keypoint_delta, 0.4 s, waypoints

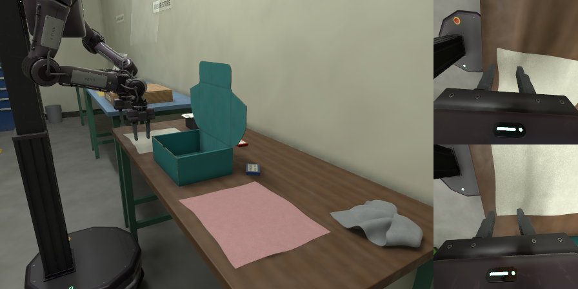R -320 380 1198, 0 100 0, 87 0 49, 41. L -447 379 1428, 0 100 0, 87 0 49, 40. Base. Camera 446, 0 33 94, 100 0 0

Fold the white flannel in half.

R501552506500500501500500501 L504552503500500499500500499 B500500500
